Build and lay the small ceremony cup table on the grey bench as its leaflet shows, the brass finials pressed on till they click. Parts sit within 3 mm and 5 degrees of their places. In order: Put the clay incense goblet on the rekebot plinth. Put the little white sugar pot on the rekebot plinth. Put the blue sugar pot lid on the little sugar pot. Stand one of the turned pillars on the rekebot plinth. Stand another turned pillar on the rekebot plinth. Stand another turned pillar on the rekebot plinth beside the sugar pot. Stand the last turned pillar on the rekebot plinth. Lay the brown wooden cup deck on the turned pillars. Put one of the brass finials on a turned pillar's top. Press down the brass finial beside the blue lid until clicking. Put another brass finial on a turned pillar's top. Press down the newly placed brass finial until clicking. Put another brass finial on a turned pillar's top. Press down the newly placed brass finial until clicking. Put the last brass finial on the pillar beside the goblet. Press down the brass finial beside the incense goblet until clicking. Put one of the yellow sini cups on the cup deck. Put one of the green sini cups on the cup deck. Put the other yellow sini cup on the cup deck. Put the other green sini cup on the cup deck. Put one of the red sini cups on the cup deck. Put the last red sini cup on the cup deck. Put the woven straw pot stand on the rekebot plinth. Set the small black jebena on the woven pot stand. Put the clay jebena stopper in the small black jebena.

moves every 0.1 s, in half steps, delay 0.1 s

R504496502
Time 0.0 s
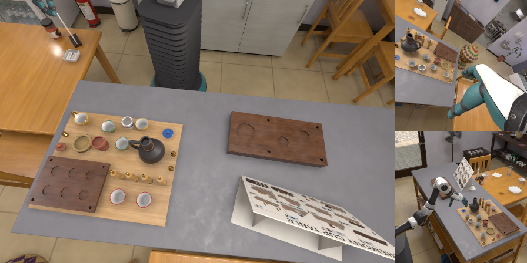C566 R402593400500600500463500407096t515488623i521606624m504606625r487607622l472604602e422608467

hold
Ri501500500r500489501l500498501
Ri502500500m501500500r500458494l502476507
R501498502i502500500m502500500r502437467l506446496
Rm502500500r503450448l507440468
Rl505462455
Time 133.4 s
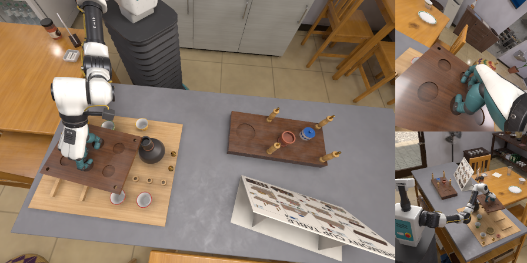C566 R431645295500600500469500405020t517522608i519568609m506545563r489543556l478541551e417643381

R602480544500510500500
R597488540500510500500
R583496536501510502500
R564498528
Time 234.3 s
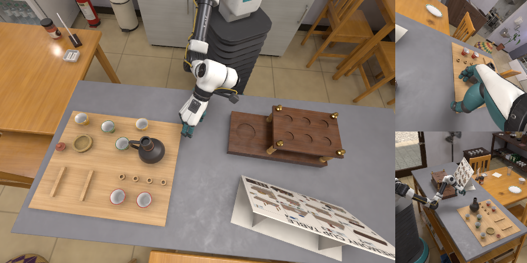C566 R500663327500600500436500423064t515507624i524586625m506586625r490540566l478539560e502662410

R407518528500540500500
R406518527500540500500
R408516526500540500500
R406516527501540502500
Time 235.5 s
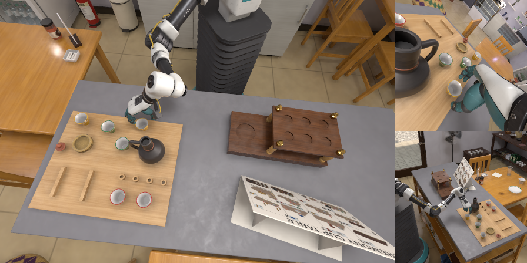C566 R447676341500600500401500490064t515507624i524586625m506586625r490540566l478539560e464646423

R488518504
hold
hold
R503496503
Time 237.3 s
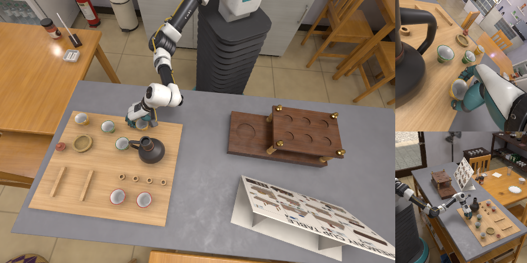C566 R446688341500600500400500493053t515512624i524580625m506581625r490540566l478539560e468652424

Ri500495500m500495500
Rt500504500i500495500m500495500
Rt500504500i500499500m500495500
Rt500499500i500501500m500495500
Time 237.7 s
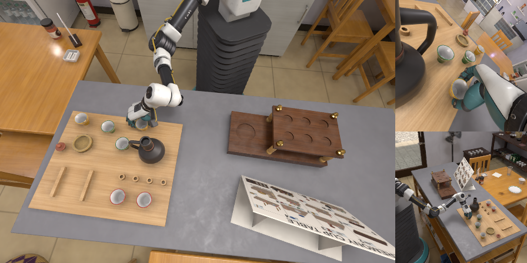C566 R446688341500600500400500493047t515514624i524577625m506576626r490540566l478539560e468652424

Rt500503500i499498500m500499500
Rt500509499i499495500m500497499r500500498l501501498
Rt501515498i499493499m500495498r500500497
Rt501515498i499493499m500494498l501500497
Rt501515498i499491499m500492498r500500497l501500497
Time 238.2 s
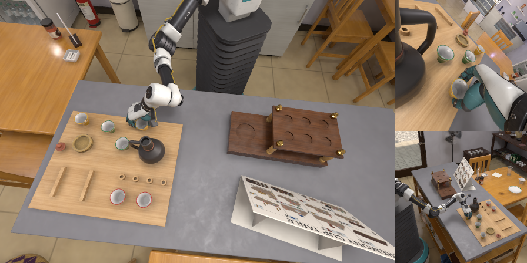C566 R446688341500600500400500493044t515516624i524576625m506575625r490540564l479540558e468652424

Rr500500497
R506488501500498500500r500500497l500500498
R515472496500494500500r500500497l500500498
R536456484498488501500
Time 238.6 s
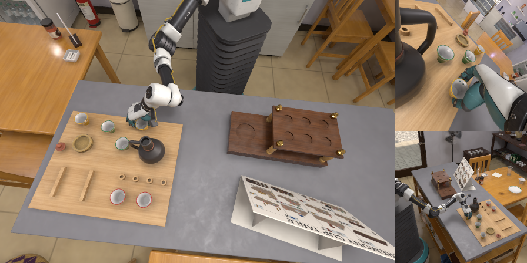C566 R446687341500600500400500492044t515516624i523575626m506574625r490540560l479539555e468652424

R564448471498478501500t500515498r500501497l500501498
R588448462500472500500
R597448458500468500500
R597448455500466500500r500501499l500501499
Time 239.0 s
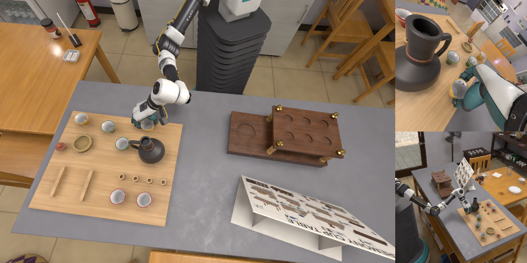C566 R459678335500600500403500477044t515516624i523575626m506574625r490541557l478540552e479655417

R596448456500466500500
R594448457500466500500
R595448459500468500500t501515498r500501499l500501499
R597446458499468498500
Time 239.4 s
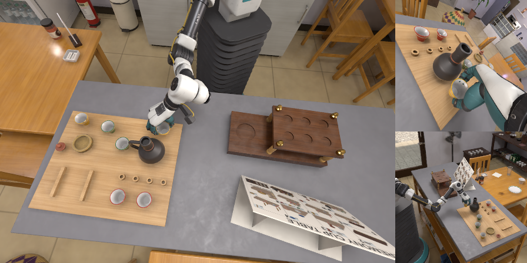C566 R477669326500600500411500455044t515516624i523575626m506574625r490542557l478541552e495657408

R597446458499466498500
R597448458500466500500
R597448458498466501500
R599448461498466501500
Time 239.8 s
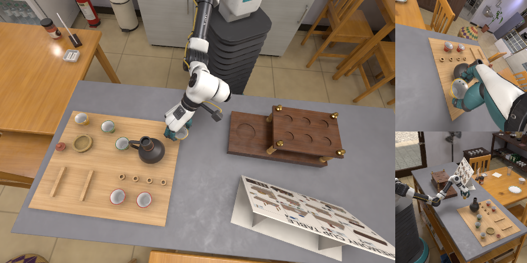C566 R498658316500600500425500434044t515516624i523575626m506574625r490542556l478542551e512652400

R599450464499466498500
R603454468499464498500
R604456473499462498500
R609460479500462500500
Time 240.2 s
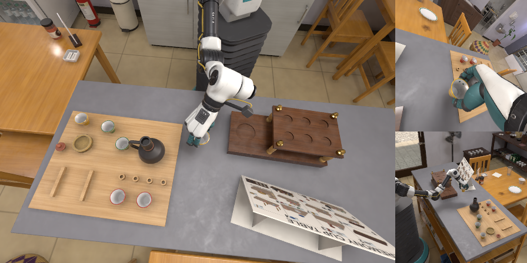C566 R518649309500600500443500418044t515516624i523575626m506574625r490542556l478542551e527646395

R611462482500462500500
R614468488498460501500
R612472492497460500500
R611476498499460498500
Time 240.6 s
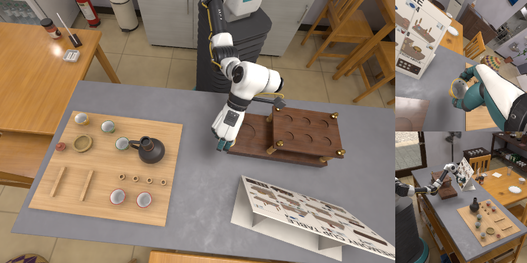C566 R537644306499600500463500407044t515516624i523575626m506574625r490542556l478542551e539640394

R609478502499460498500
R610482506500460500500
R611486511500460500500
R612490518500460500500
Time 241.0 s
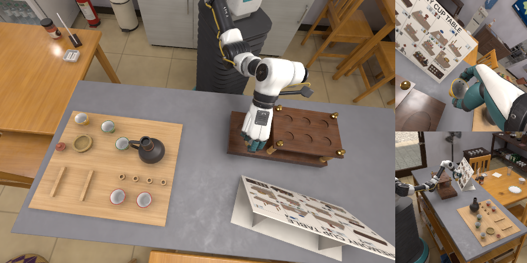C566 R559641306499600500489500401044t515516624i523575626m506574625r490542556l478542551e550635396

R609494520499460498500
R610494522499460498500
R610494522499460498500
R611496523500460500500
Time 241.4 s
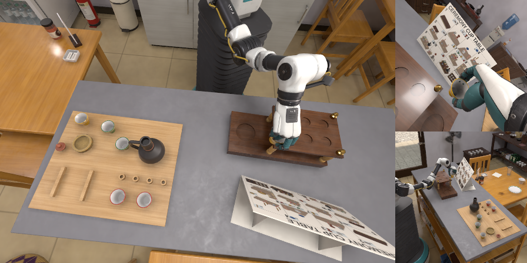C566 R580640309500600500516500401044t515516624i523575626m506574625r490542556l478542551e559632399

R610496525500460500500
R610498525500460500500
R608500523499462498500
R596512520499466498500
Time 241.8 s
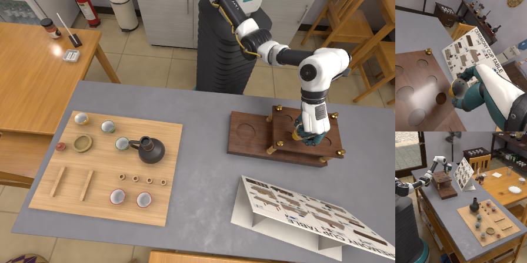C566 R601641313499600500542500409044t515516624i523575626m506574625r490542556l478542551e567626401

R572532516499474498500
R543546512500484500500
R519550508
R505536503499498498500
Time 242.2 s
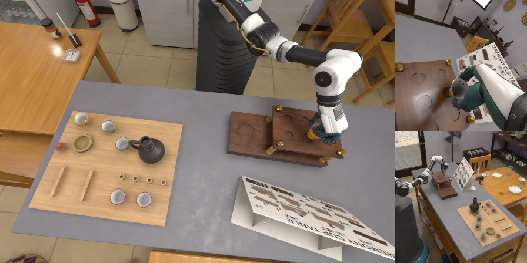C566 R614648315499600500556501417044t515516624i523575626m506574625r490542556l478542551e569625403

hold
hold
hold
hold
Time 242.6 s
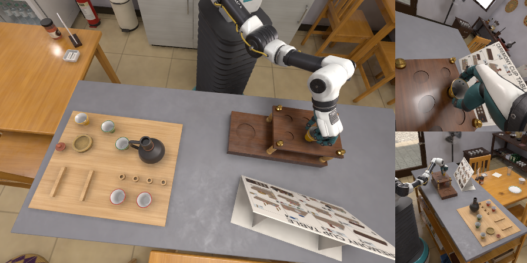C566 R614651315500600500556500417044t515516624i523575626m506574625r490542556l478542551e569627404

R498506501
R499514498
R500520500
R500514503
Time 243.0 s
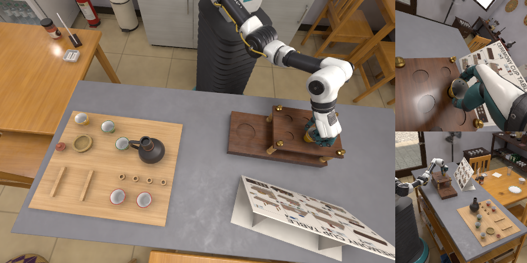C566 R614654315500600500556500417044t515516624i523575626m506574625r490542556l478542551e569628404

R501508504
hold
hold
Rt501511499i500494499m500495499
